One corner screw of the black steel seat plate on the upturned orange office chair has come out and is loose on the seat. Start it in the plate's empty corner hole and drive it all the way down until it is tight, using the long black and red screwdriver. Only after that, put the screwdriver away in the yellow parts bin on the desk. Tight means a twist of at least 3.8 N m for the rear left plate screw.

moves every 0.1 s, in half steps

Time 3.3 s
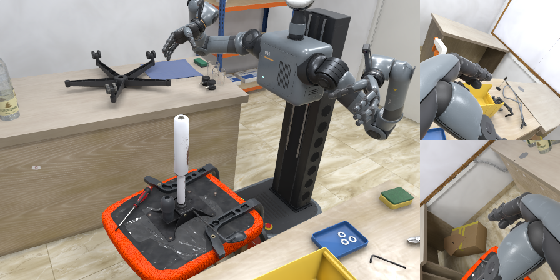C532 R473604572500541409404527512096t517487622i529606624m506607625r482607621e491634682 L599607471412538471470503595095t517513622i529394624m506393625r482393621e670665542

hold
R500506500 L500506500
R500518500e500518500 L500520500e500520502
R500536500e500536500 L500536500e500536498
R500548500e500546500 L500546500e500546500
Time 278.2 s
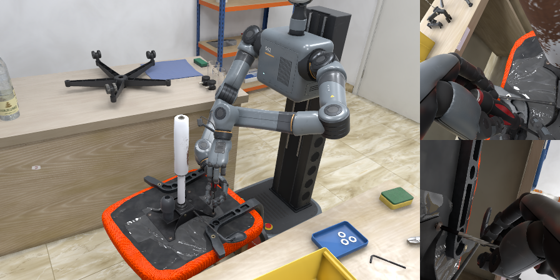C532 R510722488470550419594500466007t517535624i525558625m506558625r486560621e522671614 L509690489501599510515490598021t516471623i525432625m506434624r487458557e599628482

Rt500504500i499494500m500495500r500495500
Rt500505500i499494499m500495500r500495500
Rt500505500m500496500r500495500
Rt500501499m500500499r501493500
Rt501505497i500495498m500500499r501494500
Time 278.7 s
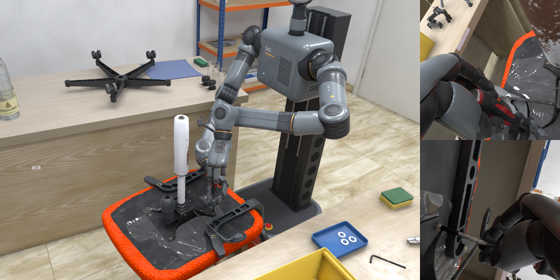C532 R510722488470550419594500466000t517540624i524553625m506552624r487552621e522671614 L509690489501599510515490598021t516471623i525432625m506434624r487458557e599628482

Rt502510495i499492497m500499498
Rt502513495i499491496m500497499
Rt501505499i500495498m500499500
Rt501501500i500497499m500501501
Rt501506498i499494498m500499500
R500498502t502511496i499491497m500498499
Rt502512495i499491496
Ri499490496m500497498
Rt502511496
Rm500497499
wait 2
L500498500500502500500
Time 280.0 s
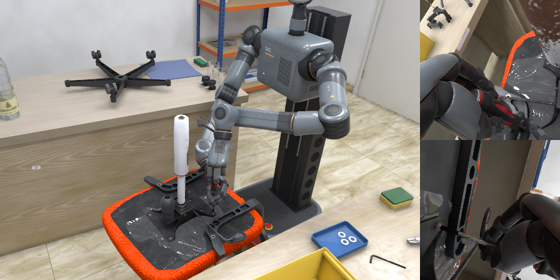C532 R510722488470550419594500466000t516543622i524552625m506551624r487548621e522671614 L509690489501599510515490598021t516471623i525432625m506434624r487458557e599628482

L500498498500506500500
L500500498500510500500
L500500500500534502500
L502500500501574506500t501487496r500499500
L504500500503604510500e580458489
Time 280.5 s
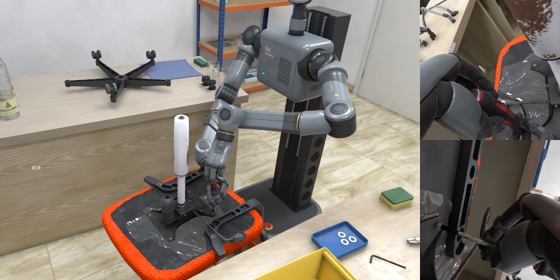C532 R509722488470550419594500465000t516543622i524552625m506551624r487548621e522671614 L509690488502599510543490590020t518471623i525432625m506435623r486458557e606626481

L504500500503614510500
L504500500503608510500t495487496m500503499
R500500502 L502500502503594510500e530454498
L500500500503586510500
L502500498501578508500t493487496
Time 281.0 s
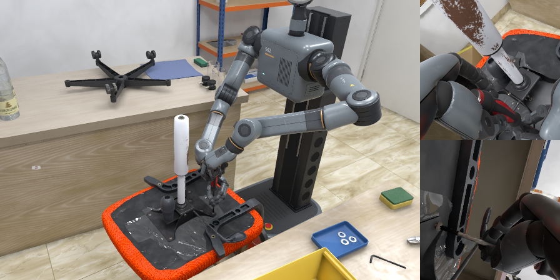C532 R510722489470550419594500466000t516543622i524552625m506551624r487548621e521672615 L509690489502599510598496520020t521471623i525432625m506436623r486457557e618614480

L502502496501572506500
L500502496501568506500t492487496
L500502500501570506500e470500498
L500502502502574504500
L500500502503578506500
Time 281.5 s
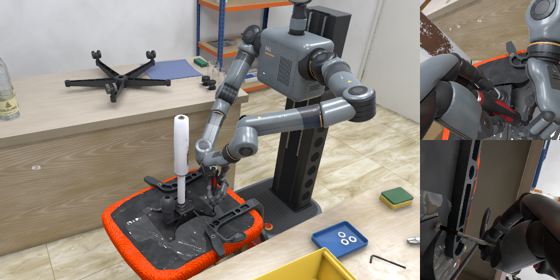C532 R510722488470550419594500466000t516544622i524552625m506551624r487548621e522670614 L509690488501600509593502463020t519471623i525431625m506435623r486457557e612613480

L502502502503584506500
L502502502503598506500e422542509
L500502504503610508500t500490497i499512497
L498502504503614508500t502492499m500502500
L500500502501614508500t506491498i499507499e387518535
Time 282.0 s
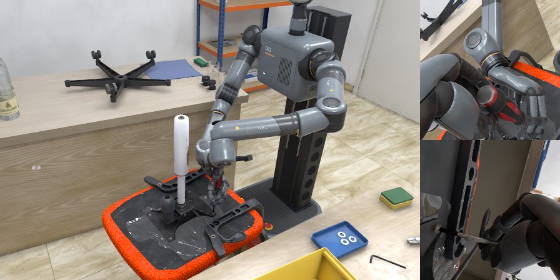C532 R511722488471550419594500466000t516544622i524554625m506551624r487548621e522671614 L509690488500599510521510403007t512462621i525437623m506439622r486457557e592624483

Rt502510496 L500498502501614508500i500504499m500502500
Rr500497499 L500496502501598506500t504496499
L500498502500556502500t501507502i500497500m500495501r500501503
L502498500498522500500t499521504i501488501m500486502r500501505
Rt501504499i499491497m500498499r500498499 L504500498498502500500t499526503i501485501m500483502r500503508
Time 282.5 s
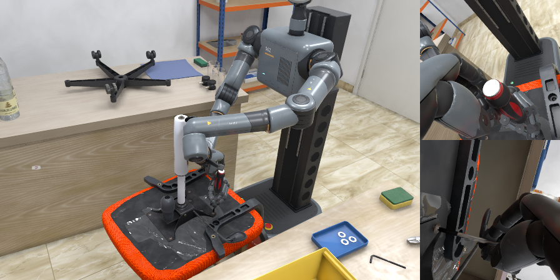C532 R511722488470550419594500466000t516545622i524554625m506552624r487548621e522671614 L509690488501599511454510412012t517464622i525434624m506435623r487458559e574625491

Rt501498501i500494498m500501500 L502502500498476498500t500522502i501487501r500502507
Rt501499500m500499500 L498502502499432494500t500511500r500501505e552492472
Rt502506498i499493498m500498499 L498500500499400492500i500498500
Rt502511496i499491497m500497499r500499500 L502498498499386490500i500501500
L504498498499384490500
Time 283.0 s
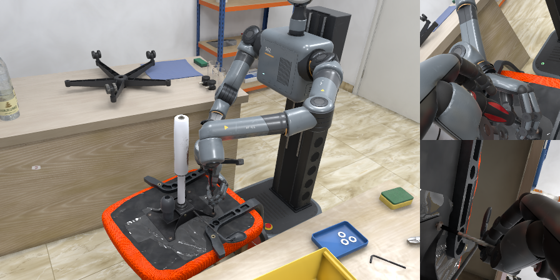C532 R510722489470550419594500466000t516543622i524552625m506551624r487546621e521671615 L509690488502600509516509402044t517484623i526422625m506423624r487460566e589623484

Rt502511496i499491496m500497499 L502498500499382492500t500500501e612462473
Ri499490496 L500498502499390494500
Rt502511496 L498498504499406494500
Rm500497498e500500500 L498500502501418494500e547450497
Rt503512495 L500498502500426496500
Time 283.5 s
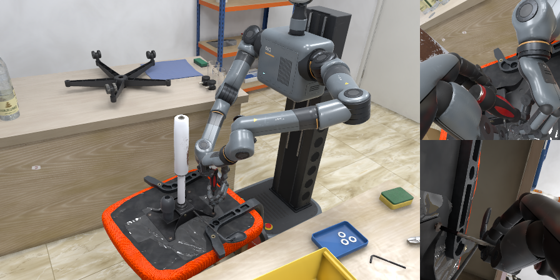C532 R510722489470550419594500466000t516543622i524552625m506551624r488546621e522671614 L509690488503599510589502455044t517484624i526423625m506423624r487460566e611612480

Ri499490496r500500499 L500498502498432498500
L499498506498436498500
L499498506500438496500e524514501
Re500500502 L499500506500432496500e526548501
L500502504499422494500e518568502
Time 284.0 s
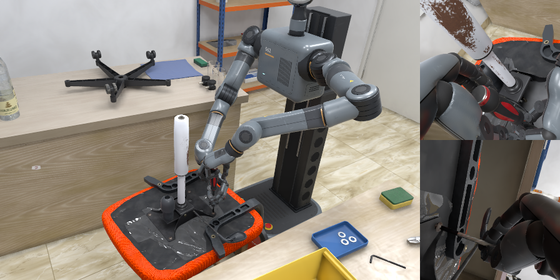C532 R510722489470550419594500466000t516543622i524552625m506551624r488545620e521671615 L509690489503599510599496515044t517484624i526423625m506423624r487460566e617612480

Re502496498 L498498502497412494500t500497500i500502500m500502500
L498498502497400492500t500496500e471554503
L496496504497390492500t500498500
L498504504497386490500t500499500i500501500
L498500502497390490500t500493499i500504500m500503500r500500499e408542515
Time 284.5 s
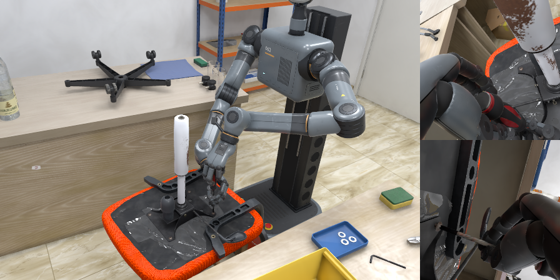C532 R510722489470550419594500465000t516543622i524551625m506551624r488545620e522671615 L509690488501599511545490589040t517481624i526425625m506425624r487460566e608628481

L500498502497428492500t501487498i499507499m500506499r500500497
Lt502484496i499508498m500507498
L502500502500496498500t501502500i500499500m500501500r500500501
Lt500507501i500497501m500498501
L498498502t500510502
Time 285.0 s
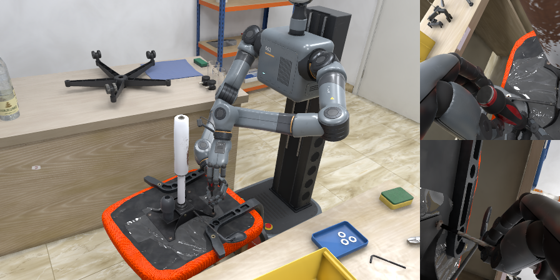C532 R509722488470550419594500465000t516543622i524551625m506551624r488545620e522671614 L509690488501599510514490599030t516476623i526429624m506429624r487460566e599631483

L487500507t501507501r500500501
L479500512t502502500i500502500m500502500
L485500508500502498500t501498500i499508500m500508500
L496500502500504500500i499507500m500506500
L500500500500508500500t500492499i500502499m500501499r500500499
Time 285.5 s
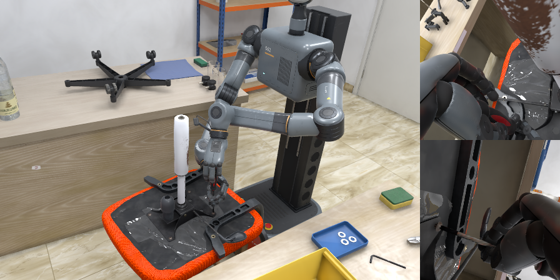C532 R510722489470550419594500466000t516543622i524551625m506551624r488545620e522671614 L506690490502599510515489598029t517480624i525434625m506434624r487460566e596631484

L502500500500516502500t500498500i500502500m500501500r500500501
L504502498502550504500t500494500i500505500m500504500
L508502497501588508500t500501500i500504500m500504500r500500501
L513500495503610510500t500499500m500499500e592452485
L515502496503612510500t499494499i500501499m500501499r500500499e578448491
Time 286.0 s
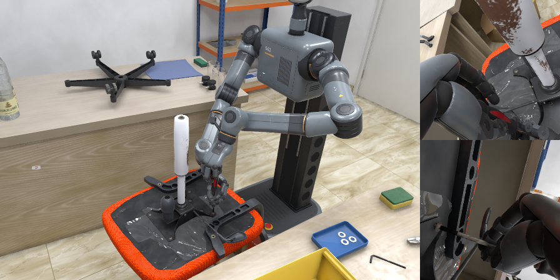C532 R510722488470550419594500466000t516544622i524552625m506551624r488545620e522671614 L507690490503599510567491574023t519477624i525438624m506435624r487460567e610625481

L513500495503604510500t499487497i500504498m500504498r500500497e561446495
L508498497503592510500t500484496i500506498m500507497e527438495
Re500498502 L504498496503584510500m500508497r500500497e500428498
L503496492503574508500t497488497i500506499m500509497r500500497
Rt502511496 L503496492501566506500m500510497r500500497
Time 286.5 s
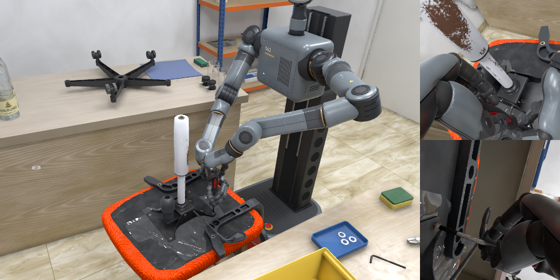C532 R510722488470550419594500466000t516544622i524553625m506551624r488545620e522671614 L509691489502599510600498499015t523470623i525441623m506434624r487460563e616610480

L502498496501564506500t493491498r500500497
L500498498501568506500t491491497r500500497e466508498
L498496498501576506500
L498496498501580508500m500510496r500499497
L498496498501592508500t489496499m500511496
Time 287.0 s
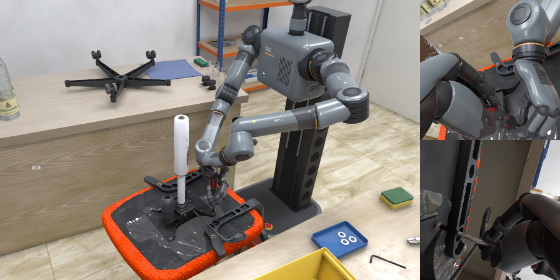C532 R509722488470550419594500465000t516544622i524553625m506551624r488545620e522671614 L509691489502599511579505439010t524465622i524442623m506435625r487460559e608614480

L498496498499606510500e412538512
L498496500501612510500t488497499i500502499r500499499
L496494500501616510500
L496494500501616510500e388516543
L496494500501614512500t496495498i500504499m500510497r500499500
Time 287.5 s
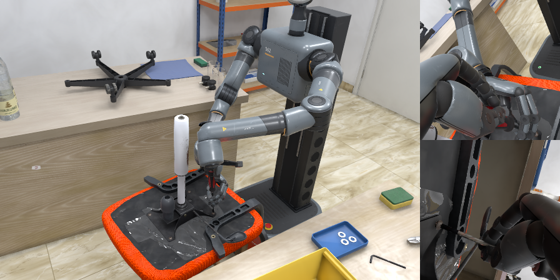C532 R509722488470550419594500465000t516544622i524552625m506551624r488545620e521671615 L510691489503599511489512401005t525461621i524444623m506435625r487460557e582623486

L496492500499580510500t495500500i500499500m500506498r500499501
L496492502497540506500t493513503i501489502m500497500r500500504
Lt492522503i502481502m500488500r500501508
L500494498498502502500t491524503i502482501m500487500r500501506
L498498500t490524501m500490500r500500505
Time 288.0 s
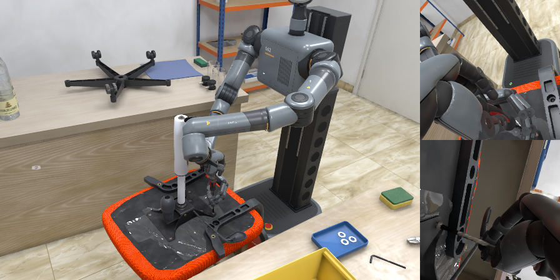C532 R510722489470550419594500466000t516544622i524552625m506551624r488545620e522671614 L509690489502599510454510412031t520476623i526428624m506427624r487460563e573624491

L498500500500498502500t496510500m500496500r500499505
Lt499502500r500499504
L502500500500500500500r500500502
L502500500500498500500t501498500
L500502502498462496500
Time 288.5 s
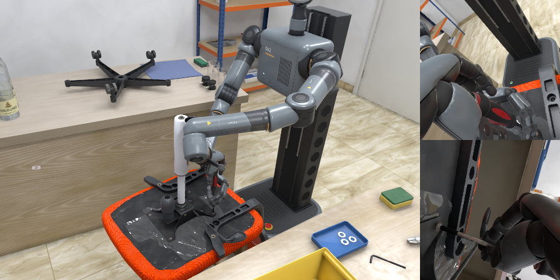C532 R510722489470550419594500466000t516544622i524552625m506551624r488545620e522671615 L509690488502599510455510411044t516484623i526424624m506423624r487460567e574624490

L498502502497416492500e564492467
L500500500497390492500t500499500
L502498498499384492500e610480458
L502500500499382492500
L500498502499384492500e607454476
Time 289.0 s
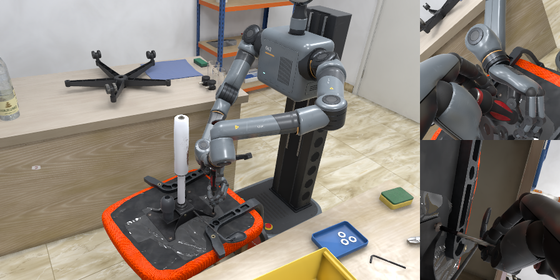C532 R510722488470550419594500466000t516544622i524552625m506551624r488545620e522670614 L509691488503600509546506411043t517483623i526424624m506423624r487460567e597620481

L500498502501398494500
L500498500500414496500
L502498500499422494500e538452498
L502498502498428496500
L500498502498436498500
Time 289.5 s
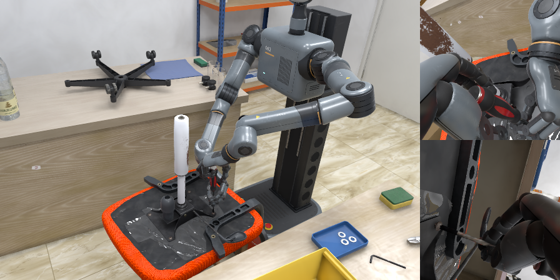C532 R510722489470550419594500466000t516544622i524552625m506551624r488545620e522670614 L509690488503600509596500472043t517483623i526424624m506423624r487460567e612607480

L499500506500440496500
L499500506500442496500e520520500
Re498504504 L500502504498432496500e524554501
L500500502497418494500e514568502
L498498500497408494500
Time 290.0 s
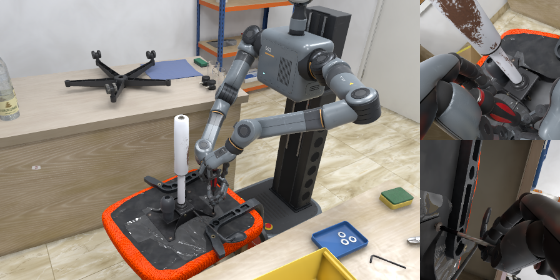C532 R510722489470550419594500466000t516544622i524552625m506551624r488545620e522671615 L509691489503599510594494535043t517483623i526424624m506423624r487460567e617615480

L498498500497398492500
L496498502497390490500
L498500502497386490500e414546510
L500500502495398489500
L500498502497440494500
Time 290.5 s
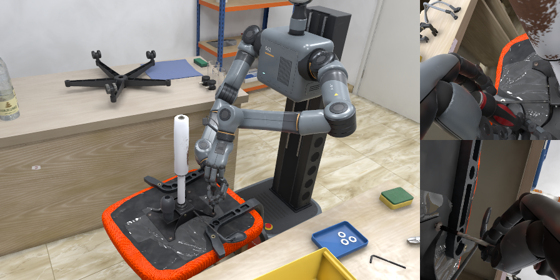C532 R510722489470550419594500465000t516544622i524552625m506551624r488545620e522671614 L509690489501599510523490597043t517483623i526424624m506423624r487460567e601627482

L500498502498482496500
hold
hold
hold
L499502506t500499500m500501500
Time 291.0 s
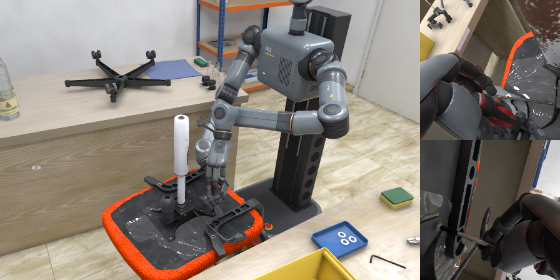C532 R510722489470550419594500466000t516544622i524552625m506551624r488545620e522671614 L509690489502599510515490598043t517483623i526424624m506423624r487460567e599628482

L501502508t500494500i499506500m500507500
L501502506500502500500t500488500i499511500m500512500
L502502502500504500500i499511500m500512500
L502500500500508500500t500490500i499510500m500511500
L500500500502518502500t500503500i500499500m500505500
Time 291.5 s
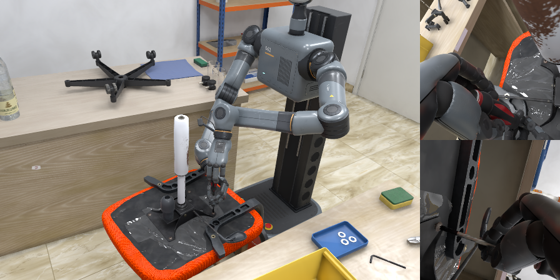C532 R510722489470550419594500466000t516544622i524552625m506551624r488545620e522671614 L509691490502600510518490598023t516474624i525433625m506436625r487460567e599628482

L500502498502554504500t501498499i500501499m500501499e546476489
L500502498503590508500t501491498i500503499m500502498r500500498
L502502496503608510500t501484496i499507499m500503498r500500497
L505500495503610510500t501485496i499508498m500505498
L502500496503602510500t500486496i499510497m500505498r500500497e549450498
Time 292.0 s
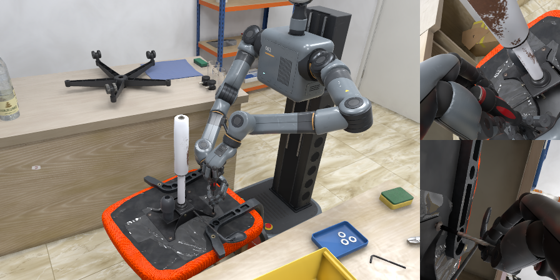C532 R510722489470550419594500466000t516544622i524552625m506551624r488545620e522671614 L509691490503599510582492557019t518471623i525432625m506440623r487460564e615620480

L500500496503590510500t499488497i499511497m500504499r500500497
L498498496503580508500
L498498496503572508500i499508498r500500497
Ri499491496r500504500 L500498496503566506500t501495499i500503500m500502500
L500498498501564506500t499510504i501493503m500496503r500500499e472490499
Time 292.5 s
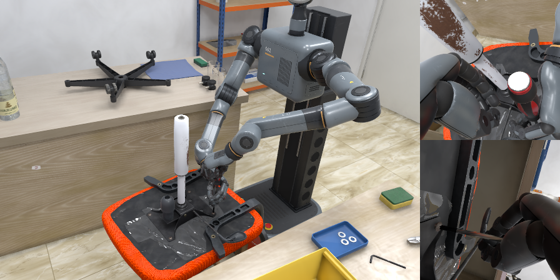C532 R510722489470550419594500466000t516544622i524551625m506551624r487546619e521671615 L509691489502599510599499488000t518459620i524443622m506444622r487460560e616611480

L498498500501566506500t499509504i500495503r500500507
L498498502502544504500t500502501i500498501m500499501r500500506
Lt500501500i500502500m500499500r500500506
Rt502507497i499493497m500498499r500501501 L502500500500504500500
Rt501499500i500498499m500500501r500502501 Lt500502501
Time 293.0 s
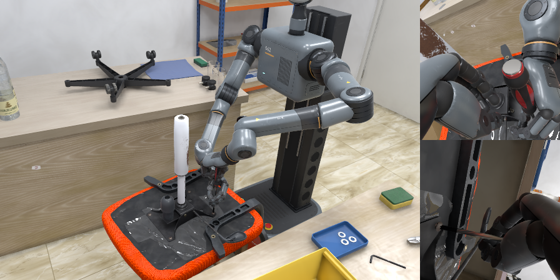C532 R510722489470550419594500466000t516544622i524552625m506551624r487550620e522671614 L509691489502599510590503457009t517466623i525439625m506441624r487460567e612613480

hold
Rt501499500i500498499 Lt500502500i500498500m500498500
L500500502t500507500i501493500m500492500
Lt500513500i501487500m500487500
L502498504498500502500t500517500i502484500m500483500
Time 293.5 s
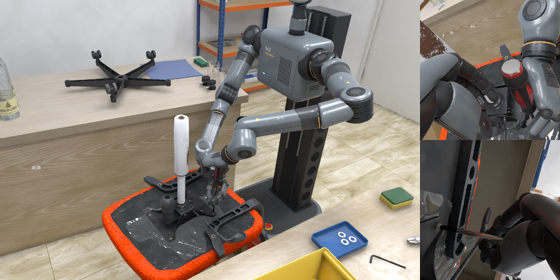C532 R510722489470550419594500466000t516541622i524552625m506551625r487551621e522671614 L509691489502600510590503457028t517476624i526430625m506430624r487460567e612613480

Ri500498500m500500499 L503498506496498502500t500513500i501487500m500487500
L503500508496498502500t500508500
L503500508496498502500
Ri500498499 L503500510496498502500
L505500513494498501500
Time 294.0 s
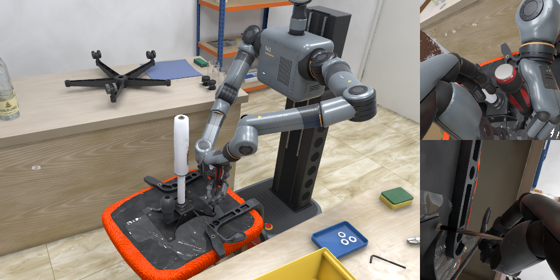C532 R510722489470550419594500466000t516541622i524552625m506552624r487551621e522671614 L510691491500600506591502459049t517486624i527420625m506420624r487460567e614611480

L506500515492498503500
L506498517490496503500
L508498521489494505500
L507498525487496505500
L509500525487496505500
